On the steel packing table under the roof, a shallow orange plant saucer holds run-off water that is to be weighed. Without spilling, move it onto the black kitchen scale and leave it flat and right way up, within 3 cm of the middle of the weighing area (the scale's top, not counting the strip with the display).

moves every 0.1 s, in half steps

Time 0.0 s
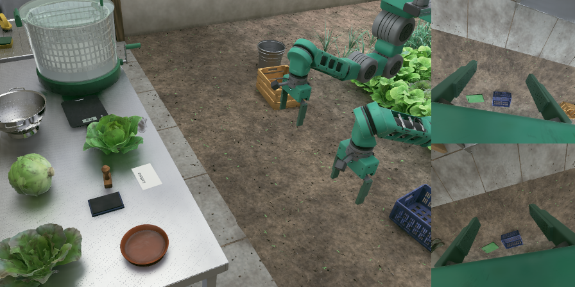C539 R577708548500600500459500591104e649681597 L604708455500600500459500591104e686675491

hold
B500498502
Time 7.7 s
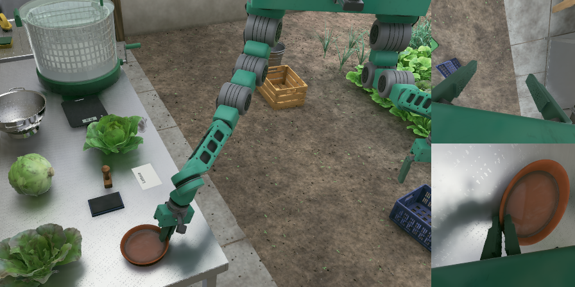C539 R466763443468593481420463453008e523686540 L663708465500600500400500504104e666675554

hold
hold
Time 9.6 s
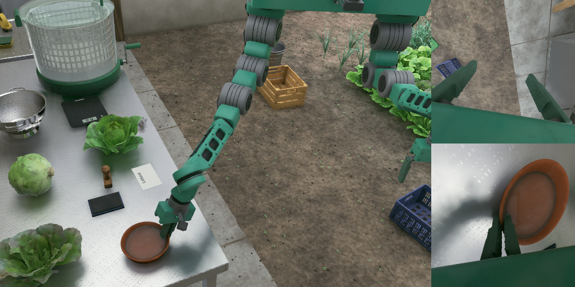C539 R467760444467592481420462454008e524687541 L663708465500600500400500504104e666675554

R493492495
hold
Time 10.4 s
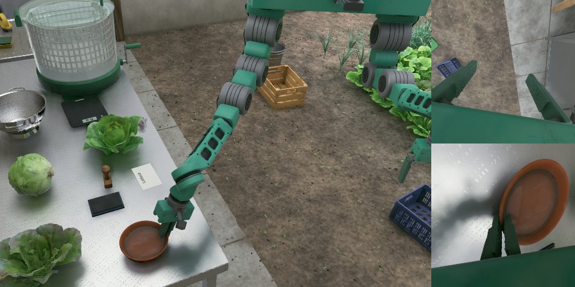C539 R466758444467592481420462453008e524687542 L663708465500600500400500504104e666675554

R477470534
R468460547
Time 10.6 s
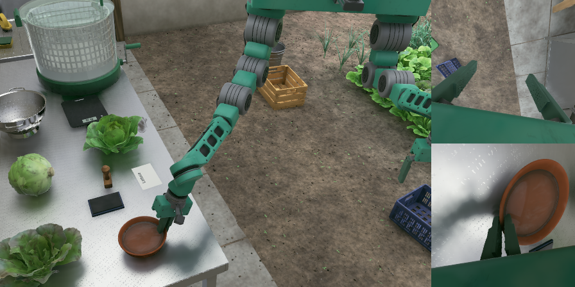C539 R464756448467592481420462453008e524689546 L663708465500600500400500504104e666675554

R461454560498502504500
R455446573498504504500e497516553
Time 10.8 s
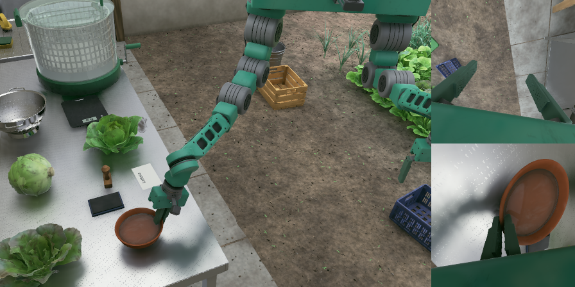C539 R460752454467592481420462454008e524692550 L663708465500600500400500504104e666675554

R451440581498508504500
R448436583496510504500
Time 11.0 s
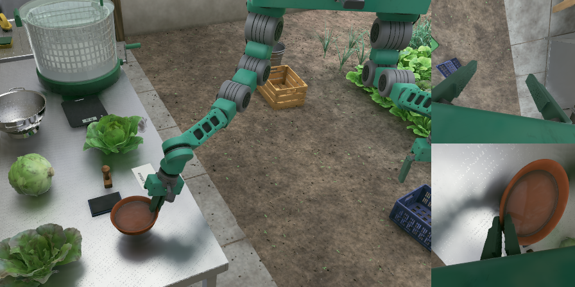C539 R456746462466592482419462456008e524693556 L663708465500600500400500504104e666674555

R450440585498512504500
R448438587498514504500
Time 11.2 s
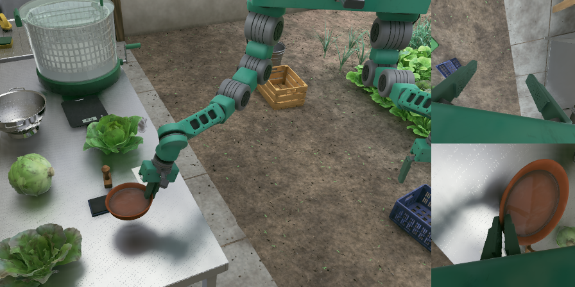C539 R451741472465592483417461459008e524694561 L663708465500600500400500504104e666674555

R448438587498516504500
R446444588498516504500
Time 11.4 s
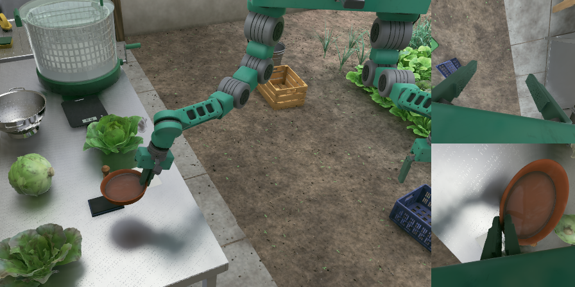C539 R446735481464592484415461464008e523695566 L663708465500600500400500504104e666674555

R444450592500516502500
R445456594500516502500
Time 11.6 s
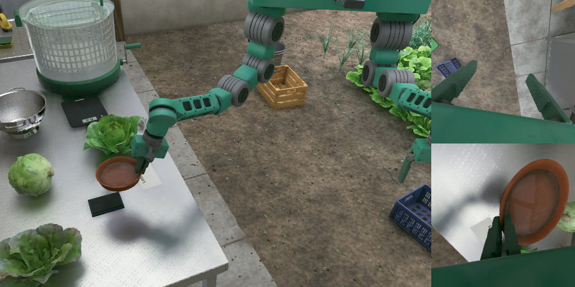C539 R441730490464592486413462469008e522695569 L663708465500600500400500504104e666674555

R443464596498516504500
R443474598498516504500
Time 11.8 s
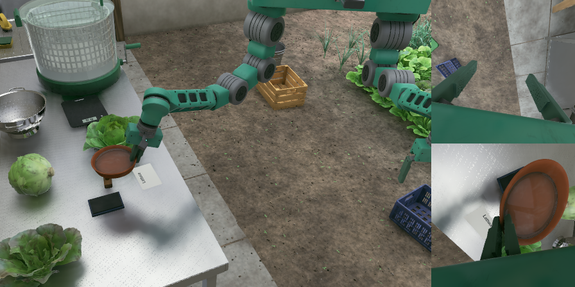C539 R436727500463592488411462474008e522695573 L663708465500600500400500504104e666674555

R441482600500516504500
R443486598500514504500
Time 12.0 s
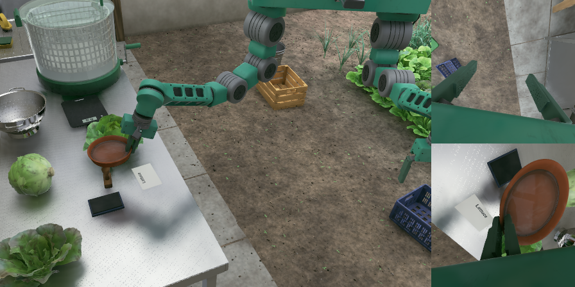C539 R430726511463592491410462479008e521696576 L663708465500600500400500504104e666674555

R441490600499514506500
R443494600498516504500
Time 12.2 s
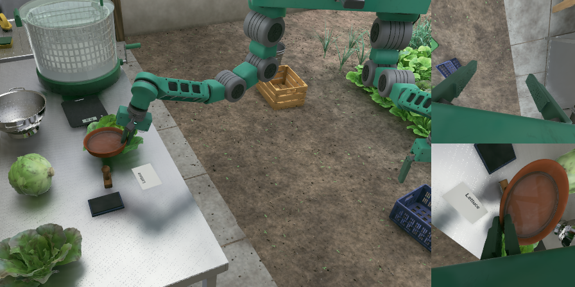C539 R425725521462592492409461483008e520696580 L663708465500600500400500504104e666674555

R443494602500516504500
R443492598500516504500
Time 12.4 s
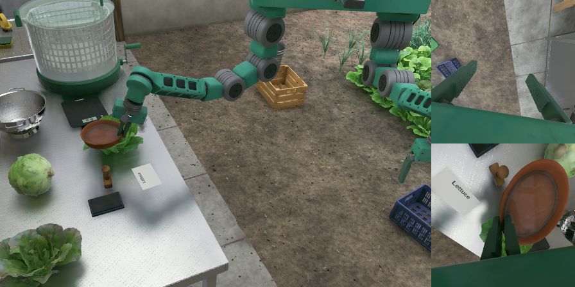C539 R419725532462592494408462489008e519697583 L663708465500600500400500504104e666674555

R443492596500516504500
R443494598500516504500
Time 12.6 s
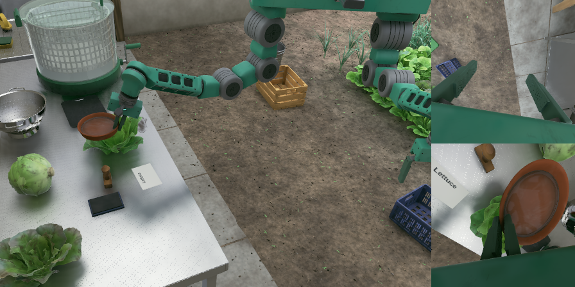C539 R413725542462593497408462494008e517697585 L663708465500600500400500504104e666674555

R443492598501514506500
R443492602501514506500
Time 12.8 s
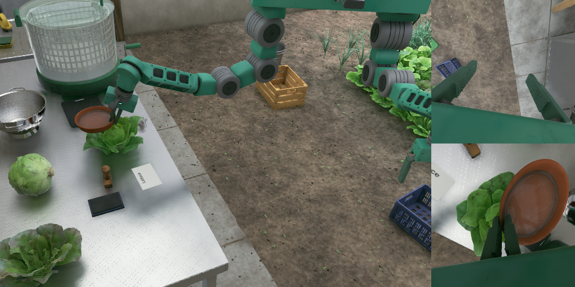C539 R408725552462592499408462499008e515697588 L663708465500600500400500504104e666674555

R443492600500516504500
R443494600500516504500
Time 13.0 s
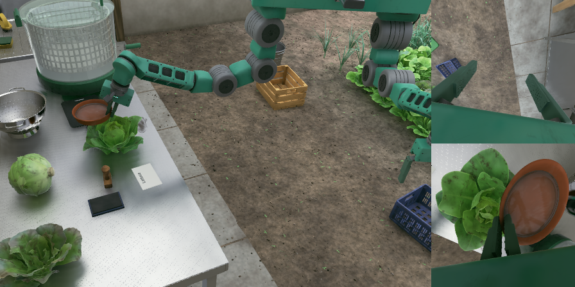C539 R403725563462593501408462504008e512696590 L663708465500600500400500504104e666674555

R443492600500516504500
R443492600501516506500
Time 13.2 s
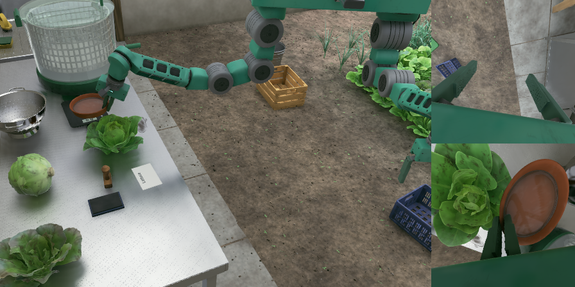C539 R397725573462593503408462509008e508695592 L663708465500600500400500504104e666674555

R443496600501516506500
R445506596501514506500
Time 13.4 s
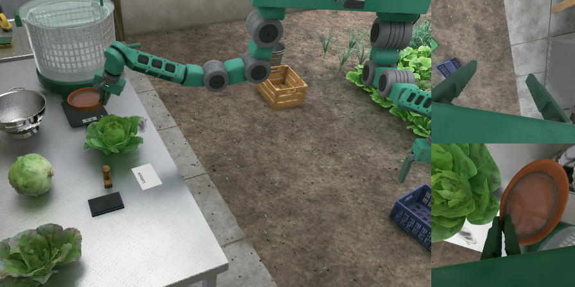C539 R393725581462592505408462513008e505694595 L663708465500600500400500504104e666674555

R447520593500514504500
R448538591500514504500
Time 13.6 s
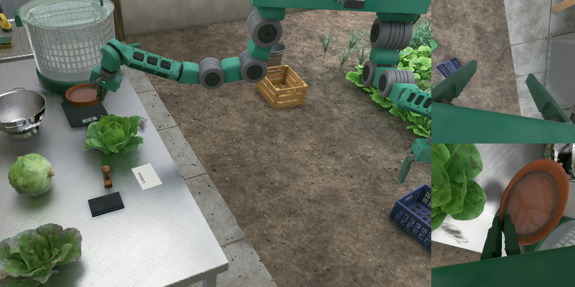C539 R386728594463593507409462519008e501693598 L663708465500600500400500504104e666674555

R454550583500512504500
R459564572501510506500
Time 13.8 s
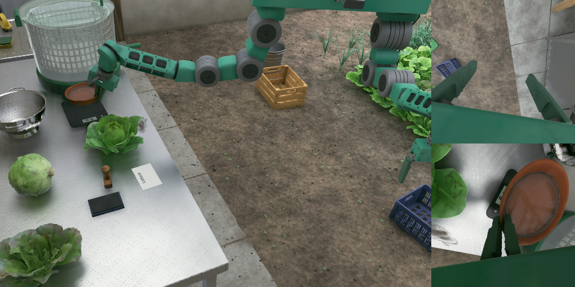C539 R382734603463593508410462523008e498692601 L663708465500600500400500504104e666674555

R463574560
R472574547502504504500
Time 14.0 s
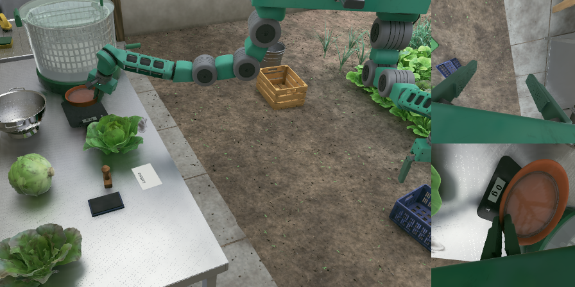C539 R378742610463593509411462526008e495693603 L663708465500600500400500504104e666674555

R475566536
R480550526
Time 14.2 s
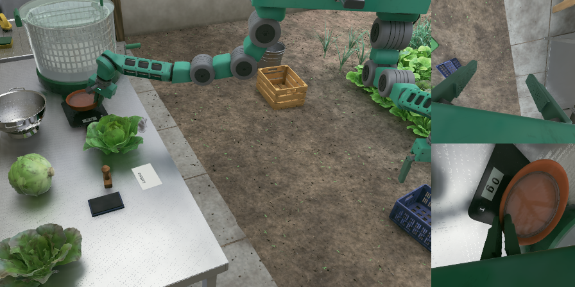C539 R376750614464593510411463526008e493693604 L663708465500600500400500504104e666674555

R484536520501500506500
R487524513
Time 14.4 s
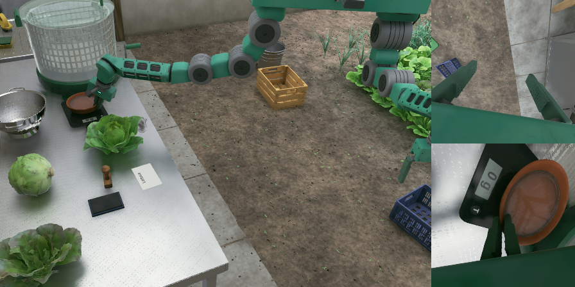C539 R375755616464593510411462527008e492693605 L663708465500600500400500504104e666674555

R489514509
R491508507
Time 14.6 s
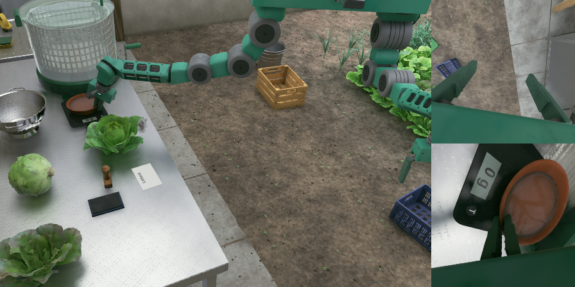C539 R374757618463593510411462527008e491693606 L663708465500600500400500504104e666674555

R493504507
hold
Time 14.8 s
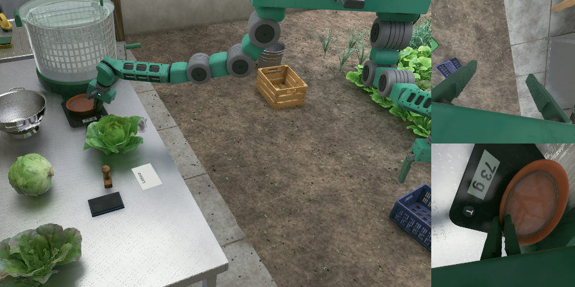C539 R373758618463592510411462526008e491693606 L663708465500600500400500504104e666674555

R498500500
hold
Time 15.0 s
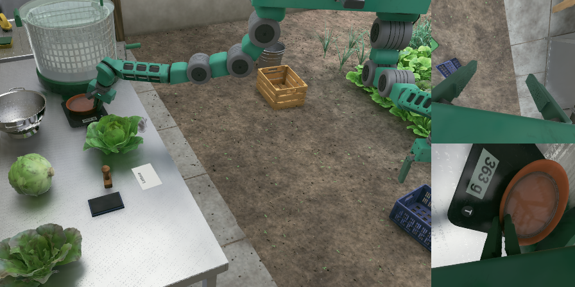C539 R373758618463592510412461526008e491693606 L663708465500600500400500504104e666674555

hold
R500494500498500504500
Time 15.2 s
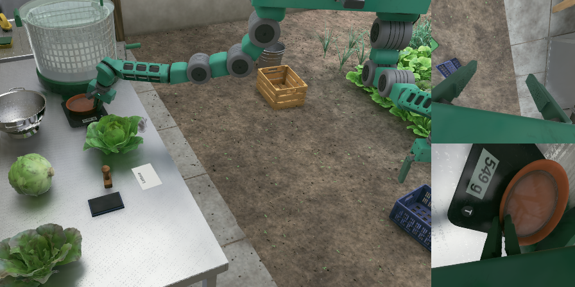C539 R373758618463592510412462526008e491693606 L663708465500600500400500504104e666674555

hold
hold
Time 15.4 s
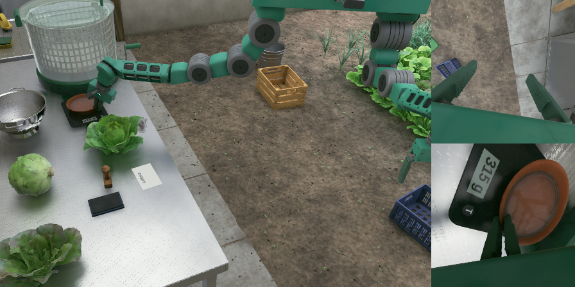C539 R374758618463592510412461526008e491693606 L663708465500600500400500504104e666674555

hold
hold
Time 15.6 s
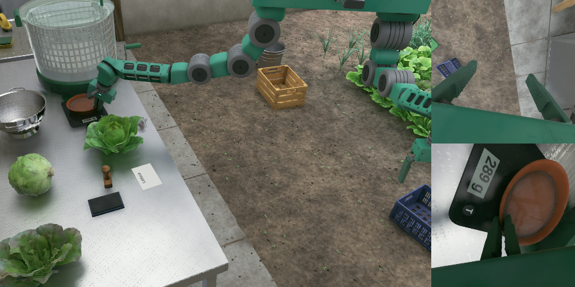C539 R374758618463592510412461527008e491693606 L663708465500600500400500504104e666674555

R500494500498500504500
hold
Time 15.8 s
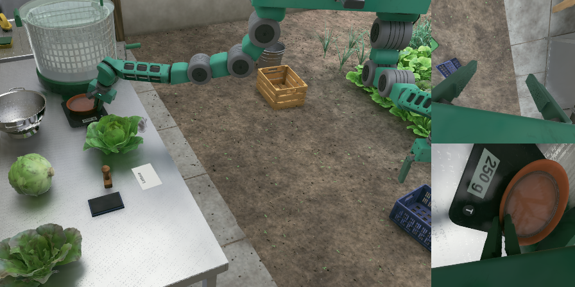C539 R374758618462592509412461527008e492694606 L663708465500600500400500504104e666674555

hold
hold
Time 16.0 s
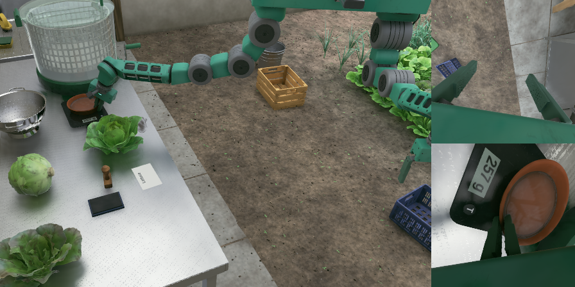C539 R374758618462592509412461527008e492694606 L663708465500600500400500504104e666674555

hold
R496500500502500500510
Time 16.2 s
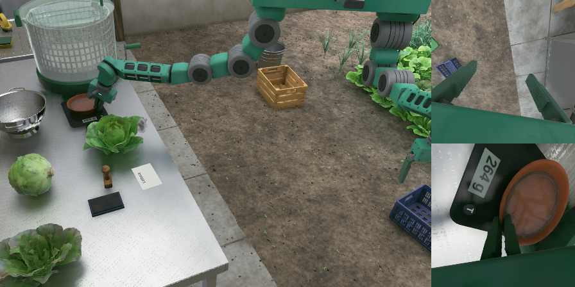C539 R374758618462592509412461527008e492694606 L663708465500600500400500504104e666674555

R496500500502500500507
hold
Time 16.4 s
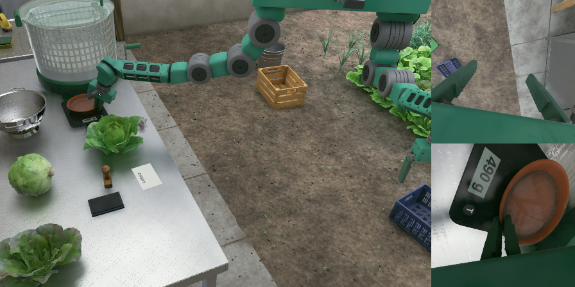C539 R374758618464593510411462526008e491693606 L663708465500600500400500504104e666674555

hold
hold
